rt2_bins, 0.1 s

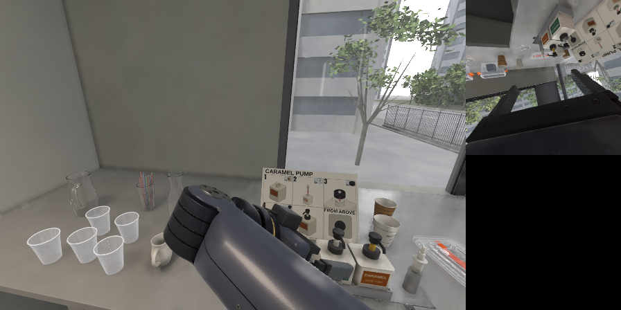R 336 195 367, 68 -53 -50, 60 80 -4, 110. Base. Head 26 18. Camera 25 195 624, 85 42 -31, 45 -90 0

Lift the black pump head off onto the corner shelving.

0 128 128 128 128 128 128 0 136 126 130 128 128
